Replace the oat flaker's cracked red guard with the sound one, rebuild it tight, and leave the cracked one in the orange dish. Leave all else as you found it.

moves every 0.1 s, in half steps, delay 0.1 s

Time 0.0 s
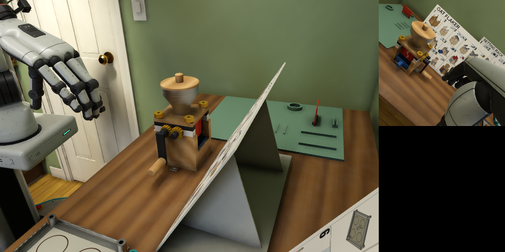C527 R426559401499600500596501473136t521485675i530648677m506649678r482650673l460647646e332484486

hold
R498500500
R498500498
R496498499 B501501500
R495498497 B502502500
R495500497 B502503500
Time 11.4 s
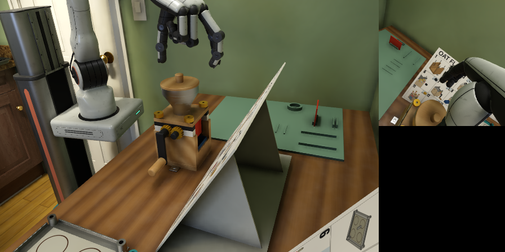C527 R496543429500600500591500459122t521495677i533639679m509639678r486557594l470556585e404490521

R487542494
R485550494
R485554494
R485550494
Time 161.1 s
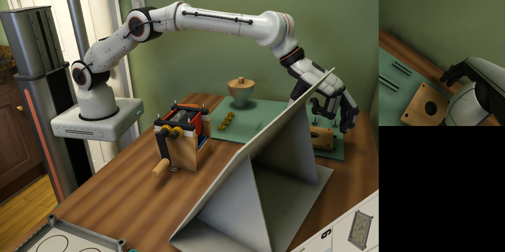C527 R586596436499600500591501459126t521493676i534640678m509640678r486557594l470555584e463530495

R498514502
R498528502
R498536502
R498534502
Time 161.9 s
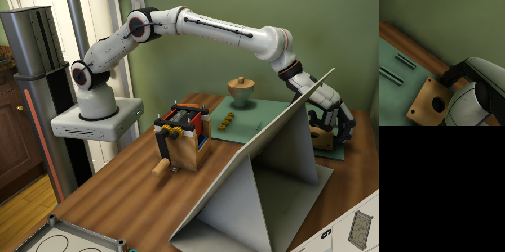C527 R586606436499600500591500459126t521493676i534640678m509640678r486557594l470555584e464531495

R498496500
hold
Rt500503500i500496500m500497500
Rt500506500i500494500m500494500
Ri500494500
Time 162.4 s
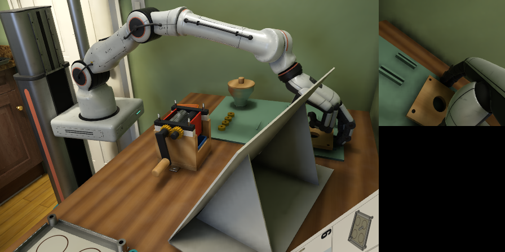C527 R586607436499600500591500459124t521493676i534639678m509640678r486557594l470555584e464531495

Rt500505500i500494500m500494500
Rt500505500i500494500m500495500
Rt500505500i500494500m500495500
Rt500501500i500498500m500495500
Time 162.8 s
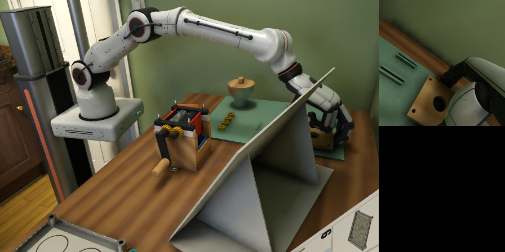C527 R586607436499600500591500459108t521501676i534630678m509631678r486557594l470555584e464531495

Rm500495500
Rt500506501i500496501m500499501r500500499
Rt500514501i499493501m500497500r500501496l500501497
Rt501521501i499490501m500493500r500500496l501501496
Rt501520500m500492499r500500496
Ri499489500r500500496l501501496
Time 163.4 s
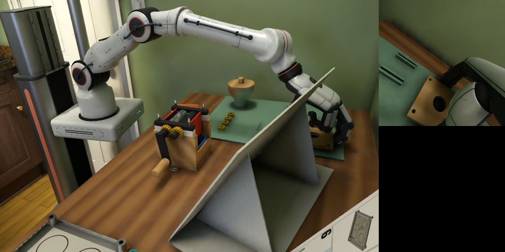C527 R586607436500600500591500459105t521502677i534629678m509629678r486557591l470556582e464531495

Rm500492499r500500496
Rr500501496l501501497
Rt501519501r500501496l500501497
R498496500
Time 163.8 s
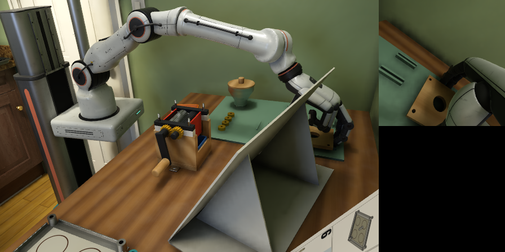C527 R586607436500600500591500459105t521502676i534628678m509629678r486557586l470557578e464531495

R498486500r500501496l500501497
R498472500
R498454502r500501497l500501497
R498438502r499502498
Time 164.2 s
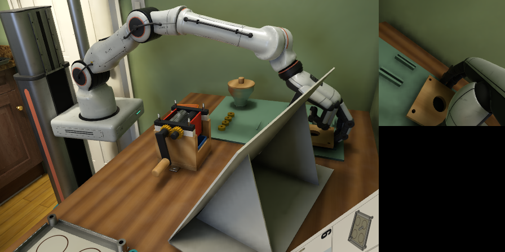C527 R586604436500600500591500459105t521502677i534628678m509629678r486558582l470559574e463531495

R498420502
R496408501
R492398503r500502499
R485400506
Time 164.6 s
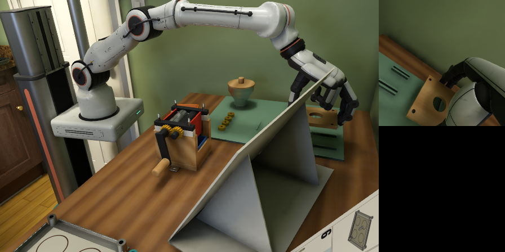C527 R586588436500600500591500458105t521502677i534628678m509629678r486560580l469559572e463530496

R466410517
R445426524
R431454528
R427482527
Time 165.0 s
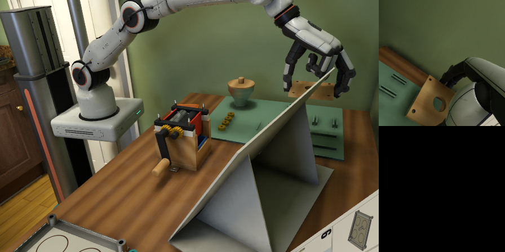C527 R579569439500600499591500458105t521502677i534628678m509629678r486561580l469559572e457521498

R421496525502500502500
R409496515
R397496503
R394498491
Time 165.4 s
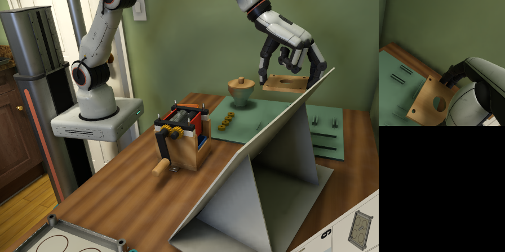C527 R565567444500600500591500459105t521502677i534628678m509629678r486561580l469559572e440504506

R396498481
R397498474
R396498468
R398498468
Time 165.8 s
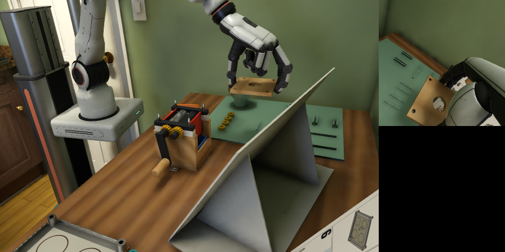C527 R539567441501600500591499458105t521502677i534628678m509629678r486561580l469559572e424495512

R400498468
R400496468
R398496466
R398498468
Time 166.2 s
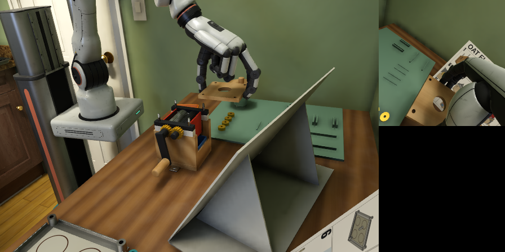C527 R517567435501600500591499459105t521502677i534628678m509629678r486561580l469559572e412492516

R403498469500500502500
R415498474
R432502477
R457514484
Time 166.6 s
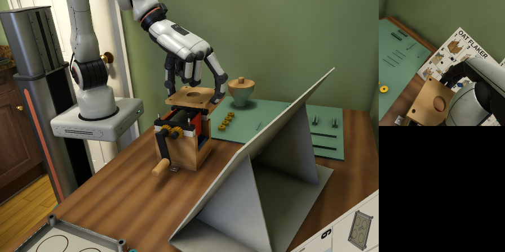C527 R497567428502600500591499459105t521502677i534628678m509629678r486561580l469559572e405490521

R479520491
R491512495
hold
hold
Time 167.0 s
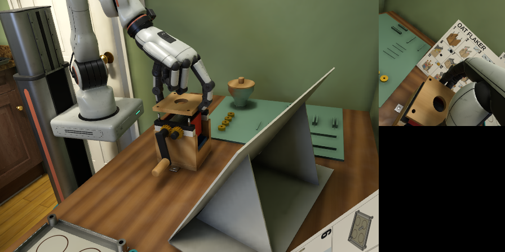C527 R491570426501600501591500459105t521502677i534628678m509629678r486561580l469559572e404490521

hold
R500504500500500502500
R500510500
R500510500
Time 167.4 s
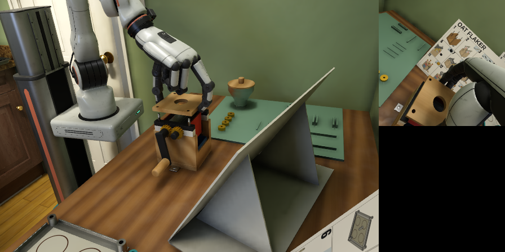C527 R491571426500600501591500459105t521502677i534628678m509629678r486561580l469559572e404490520

R500506502
R500504502
R500504502
R498504500
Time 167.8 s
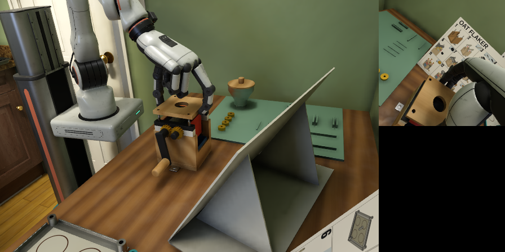C527 R491573426499600501591501459105t521502677i534628678m509629678r486561580l469559572e405490520

R498504500
hold
hold
hold
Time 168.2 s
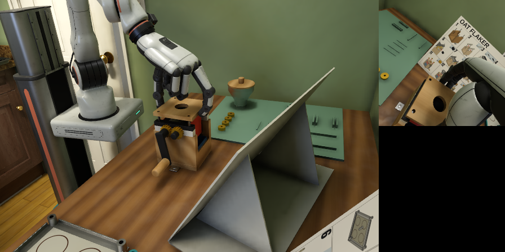C527 R491574426499600501591501459105t521502677i534628678m509629678r486561580l469559572e405490520

R498502502
R498506502
R500508500
R500506500
R500504502i500490501m499492500
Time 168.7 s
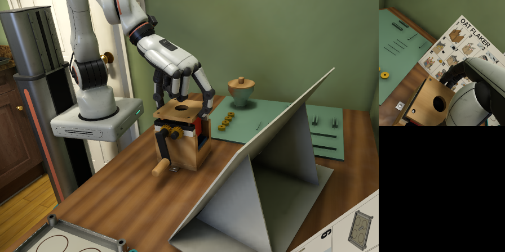C527 R491575426499600501591501459105t521502677i534628678m509629678r486561580l469559572e405490519

R498502502
hold
hold
hold
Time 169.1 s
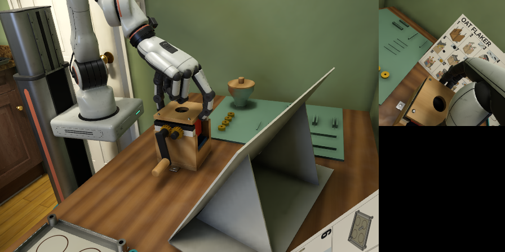C527 R491576426500600501591501459105t521503677i534628678m509629678r486561580l469559572e405490519

R500502500
R500506500
R500508502
R498506502
hold
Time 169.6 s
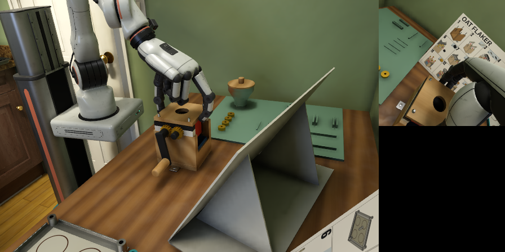C527 R491577426499600501591501459105t521502677i534628678m509629678r486561580l469559572e405490519

hold
hold
Rt500518500m500493499
R500500500t500509501i500495500m500496500
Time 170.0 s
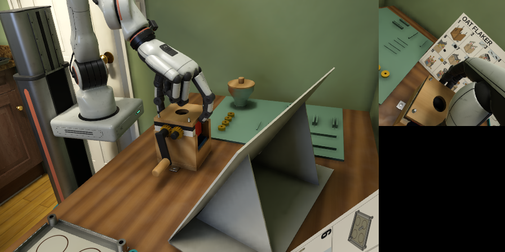C527 R491578426500600501591501459105t521502677i534628678m509629678r486561580l469559572e405490519

Rt500499500i500501500m500500501
Rm500501500
Rt500499500i500502500m500502500
Rt500499500i500502500m500502499
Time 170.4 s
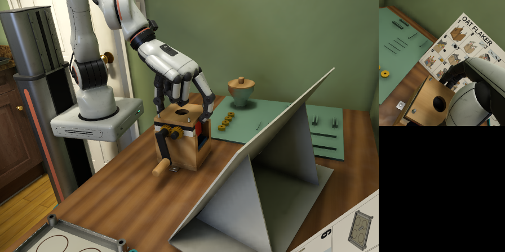C527 R491578426500600501591501459108t521500677i534629678m509630678r486561580l469559572e405490519

Rt500497500i500504500m500503500
Rt500491500i500509500m500510500r500500504l500499502
Ri500510500m500510500r500497508l501497507
Rm500508500r500498505l500498505
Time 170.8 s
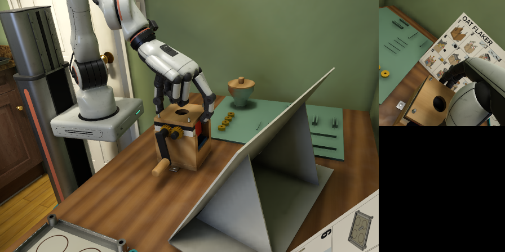C527 R491578426500600501591501459117t521496677i534634678m509634678r486561580l469559573e405490519

Rr500497508l501498508
R498486502r500498506l501499506
R498468502r500498506
R499452506r500500503
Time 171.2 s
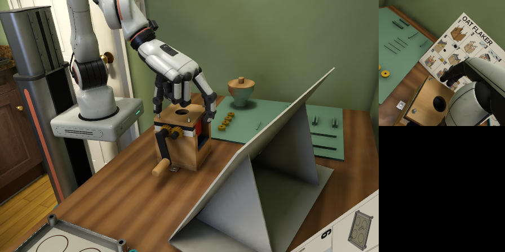C527 R491577426500600501591501459130t521491676i534642678m509642678r486558590l469556582e405490519

R502444512r500500502l500500501
R504448526
R504462542
R504476544
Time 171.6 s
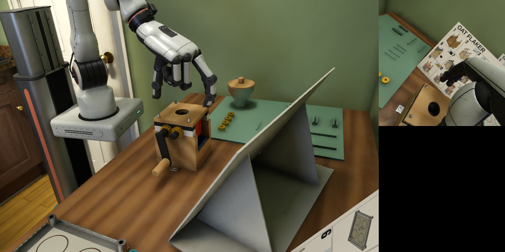C527 R491566429500600500591501459130t521491676i534642678m509642678r486557593l469556584e403489523

R503484534
R503490522
hold
hold
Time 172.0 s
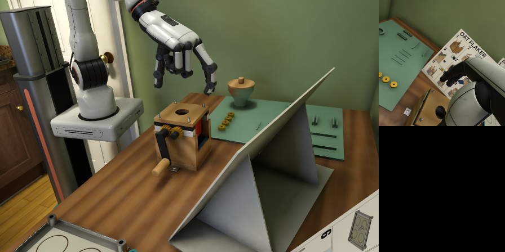C527 R492562436500600500591501459130t521491676i534642678m509642678r486557594l469556584e400489528

hold
Ri499501500m500498500
Rt501499500i496503500m498476496
Rt501496499i492505499m498436472
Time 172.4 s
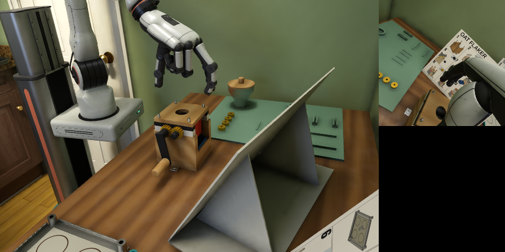C527 R492562436499600501591501459130t521491676i534642678m509642678r486557594l469556584e400489528

Rt501494499i490505498m499430446
Rt500495499i491503498m501449440
Ri495502499m502481460
hold
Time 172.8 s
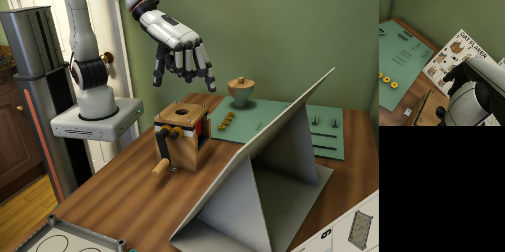C527 R492562436499600501591501459101t522485675i523648676m507567627r486557594l469556584e400489528

Rm501499491
Ri500499500m500500494
R509500509t500506501i500494502
R525500523t500511502i500489502
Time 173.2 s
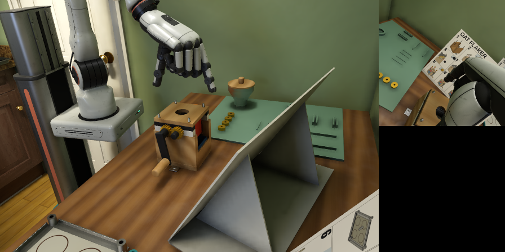C527 R492562436499600501591501459099t521484675i521648676m509562607r486557594l469556584e400489528

R539500533t500512501i500485501
R546500538t500513500i500487500
R548502540t500510500i500490500
R548504542t500511500i500489500
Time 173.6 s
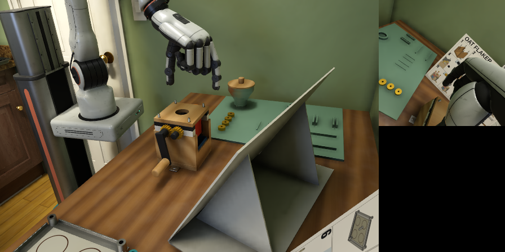C527 R500563442499600501591501459077t522498677i521632678m509562606r486557594l469556584e400489528

R548508542t500512500i500488500
R551514543t500511500i500489500
R550528541t500510500i500488494
R546544538t500508498i500488488
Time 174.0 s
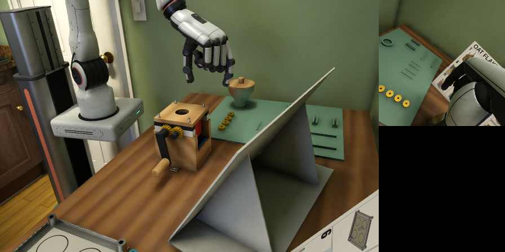C527 R511565451499600501591502458056t522512677i522618678m509562606r486557594l469556584e402489527

R537564531t500509493i501488482
R523578523t500510485i502489484
R512590512t500508484i502490490
R503596506t500503491i501497496
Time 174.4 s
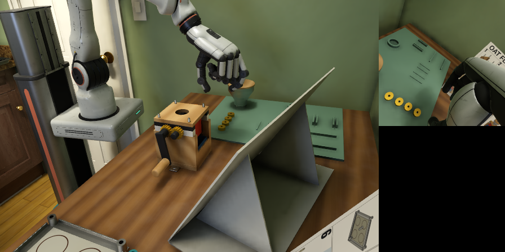C527 R520578458498600500591502459035t522525670i523601660m509562606r486557594l469556584e407490525

R498592500t501506491i500497499
R496582499
R496566499
R496550499t501502499
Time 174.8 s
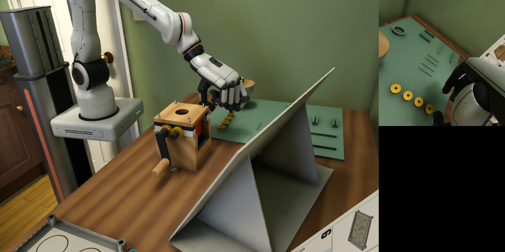C527 R521597459499600501591502459025t523533656i524596656m509562605r486557594l469556584e412491521

R496528499t501502500
R496512501
Rt500505499i500497499m500500498r500500499l501500499
Rt500503500i500500501m500500501r499500500l501500500
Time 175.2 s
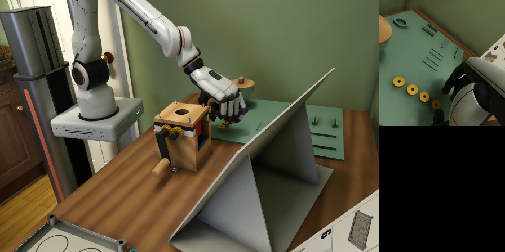C527 R520605459499600501591501459022t524535655i524596656m509562605r486557594l469556584e415491519

Rt500504499i500497499m500500499r500500499l501500499
Rt500500501i500501501m500500501r500500501l500500501
R498502500
R498516500
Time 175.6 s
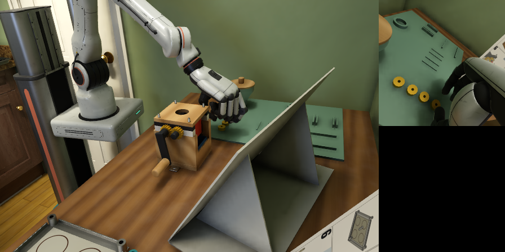C527 R520605459499600501591501459018t524539654i524595656m509562605r486557593l470556584e414491519

R498530500t500499500
R498534500
R498528500
R498514500
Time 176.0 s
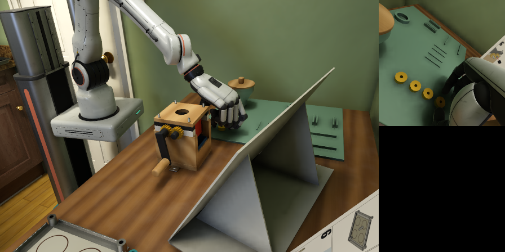C527 R520611459499600501591501459020t524538655i524595657m509562605r486557594l470556585e417492518

hold
hold
Rt501504500i500496500
Rt501506500i501495500
Ri500495500
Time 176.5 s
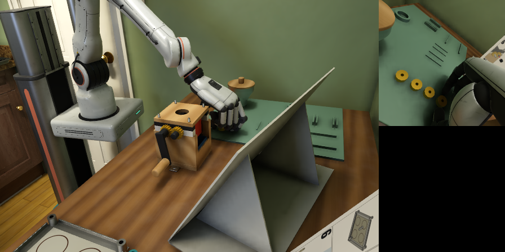C527 R520612459499600501591501459019t524538655i524595657m509562605r486557594l470556585e417492517

Ri500495500
Ri500495500
Rt500501500i501495500
Rt500502500i501495500
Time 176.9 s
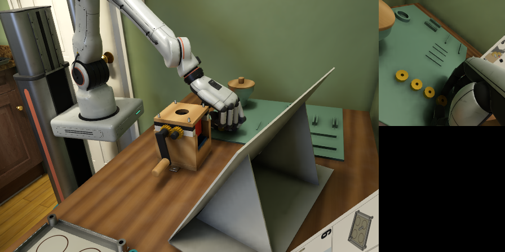C527 R520612459499600501591501459010t525543655i525589657m509562605r486557594l470556585e417492517

Rt500504500i500499500
Rt500500499i500498499
Rt500502498i500497498m500500498r500500497l501500498
Rt500504497i501494497m500500495r500500496l501500496
Rr500500496
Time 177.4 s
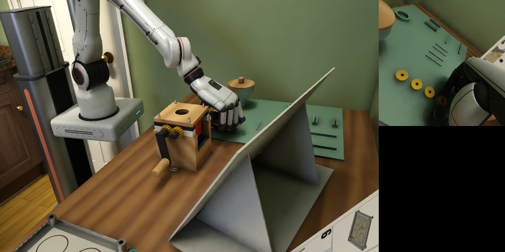C527 R520613459499600501591501459008t525544654i525586657m509562604r486557593l470556584e417492517

R498496500t500506498i501494498m500500495r500500496l501501496
R498484500m500500496r500500496l501501496
R500468500m500500496r500500496
R500450500m500500496r500501496l500501497
